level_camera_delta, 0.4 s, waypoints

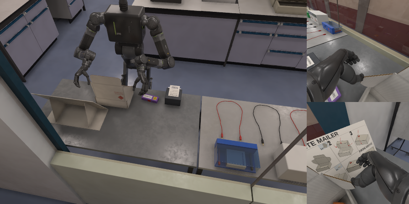R -522 1057 1078, 27 71 -65, -92 0 -39, 53, tips 14 13 124, 21 81 125, 4 81 126, -12 82 121, -27 84 109. L -135 1053 1004, -50 70 -51, -72 0 70, 45, tips 14 -20 124, 21 -80 126, 4 -81 126, -12 -82 122, -28 -84 109. Base. Camera 1236, -1 76 65, 100 2 0

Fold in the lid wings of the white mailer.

R534500506500480500506t503494500i500500500m500500500r500500500l500499500 L469502518501521500516t503516500i500499500m500499500r500500500l500500500 B500500500
